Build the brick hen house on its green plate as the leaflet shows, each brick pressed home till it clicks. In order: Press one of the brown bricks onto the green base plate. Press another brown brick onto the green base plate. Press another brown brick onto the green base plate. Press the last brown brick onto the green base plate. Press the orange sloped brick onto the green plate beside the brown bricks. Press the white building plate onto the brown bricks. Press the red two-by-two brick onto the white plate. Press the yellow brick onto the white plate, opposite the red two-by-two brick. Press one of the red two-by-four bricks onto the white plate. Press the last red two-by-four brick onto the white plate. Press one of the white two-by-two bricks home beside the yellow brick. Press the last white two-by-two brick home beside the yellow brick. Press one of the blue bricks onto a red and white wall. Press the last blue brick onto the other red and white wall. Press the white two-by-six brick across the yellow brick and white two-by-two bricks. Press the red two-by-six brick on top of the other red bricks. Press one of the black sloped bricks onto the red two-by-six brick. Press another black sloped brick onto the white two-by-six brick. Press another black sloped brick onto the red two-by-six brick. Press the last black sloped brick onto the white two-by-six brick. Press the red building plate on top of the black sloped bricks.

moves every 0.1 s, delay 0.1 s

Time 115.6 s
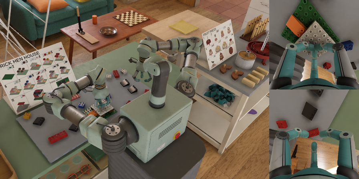C540 R524752569500600500586500552032t500476633i521512633m479512632e594689573 L465766521503600500454501589000t500508632i506496633m493497632e419711467

L491499490
L488499487t500499499
L488501487
L492504491
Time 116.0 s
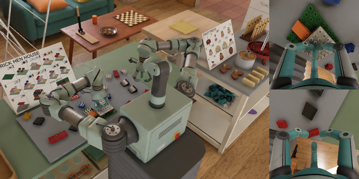C540 R524752569500600500586500552032t500476633i521512633m479512632e594689573 L461766517503600500454501589000t500509632i506496632m493497632e415711462

L497508496t500498499
L500511499
L500512499
L500513499t500495498i493503496m507504496
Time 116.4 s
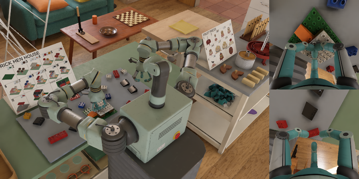C540 R524752569500600500586500552032t500476633i521512633m479512632e594689573 L460768517503600501454501589000t500508631i506496631m493497631e415713462

L500515498t500488493i484509488m515508488
L501516498499500500500t500482487i477513478m522512479
L501516499t500482487i476514478m523512479
hold
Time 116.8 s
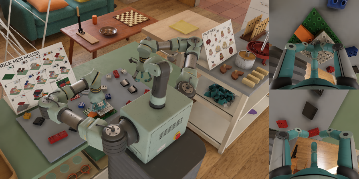C540 R524752569500600500586500552032t500476633i521512633m479512632e594689573 L460769516502600501454500589000t500506630i505496630m493498630e415713461

L501514499m524513479
L501510499
L501506499
L501502499t500482487i476515477
L501498499m524513477
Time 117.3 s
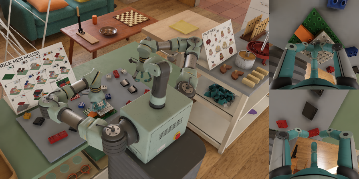C540 R524752569500600500586500552032t500476633i521512633m479512632e594689574 L460769516502600500454501589000t500506631i505496631m494498631e415712462

L501493498
L501489498t500482485i476515475
L501486498t500482484i476515474m525513475
L501489498
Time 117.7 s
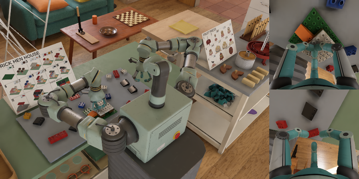C540 R524752569500600500586500552032t500476633i521512633m479512632e594689573 L460767517503600500454502589000t500506632i504496632m494498632e415711462

hold
L500497499
hold
hold
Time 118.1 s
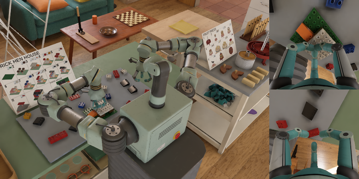C540 R524752569500600500586500552032t500476633i521512633m479512632e594689573 L460765516503600500454501589000t500506632i504497632m494498632e415710462

Lt500484485i478513476m523511477
R499497496 L499495498500499500500t500487487i481511479m520509480
R496493492 L497489497500496500500t500500494i494503491m507501491
R491491484 L490480495500492500500t500514501i511493499m490492499
R485493474 L481474491500486500500t500520501i517489501m484487501
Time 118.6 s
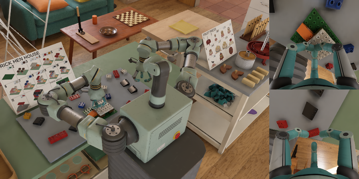C540 R523751568500600500586500552032t500476633i521512633m479512632e593688574 L460763516503600500452502587000t500508631i505497630m493498630e414708461

R480498464 L467472486500480500500t500517503
R475503456 L455474480500474501500t500508500m490494502
R472509452 L445477478500471501500t500502500i504498501m497498501
R471516450 L441481476500469501500m499500501
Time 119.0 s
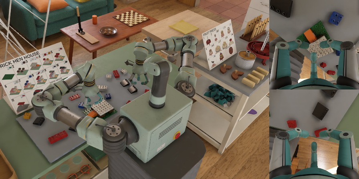C540 R518751558500600500586500552032t500476633i521512633m479512632e585687575 L450755513502600500435501576034t500526633i520487632m479486632e410704454

R474522454 L439485476500469500500t500499500i500501500e483496457
R479526462 L439489475500469501500m500501500e486498460
R485526472 L439491475500470501500m501501500e488500461
R491525482 L440493475499470501500
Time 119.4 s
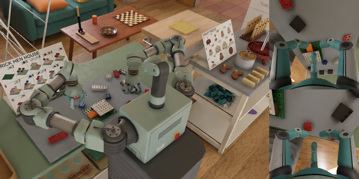C540 R507759541500600500586500552032t500476633i521512633m479512632e565692577 L427749503502600501410501543034t500525632i521487633m478487633e403701435

R496519491 L440495475499470501500t500499500m501501500
R499513496 L439497476499469501500i500501500
L439499476499469501500
R500502499 L439501476499469501500
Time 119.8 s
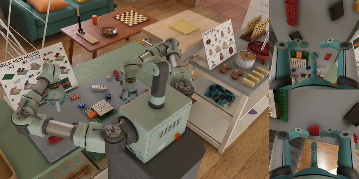C540 R506766538500600500586500552032t500476633i521512633m479512632e562696578 L405748495501600501400501507033t500524632i521488633m479488633e400701424

L442503476499470501500
L447505479500471501500
L458507483500475501500
L470508488500480501500
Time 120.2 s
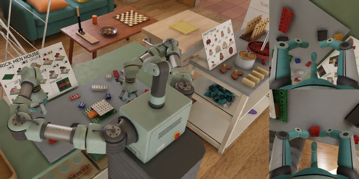C540 R505766537500600500586500552032t500476633i521512633m479512632e562696578 L385749487501600500404501471033t500524632i521488632m479488633e400701419

L482507492500486501500
L492505496500492500500
L498502498500496500500
hold
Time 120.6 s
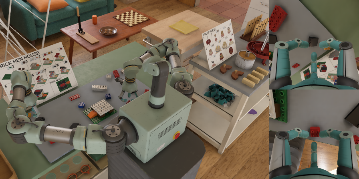C540 R505766538500600500586500552032t500476633i521512633m479512632e562696578 L378752484500600500410500456033t500524632i521488632m479488633e400703418

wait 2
L501499500
hold
R502499500
hold
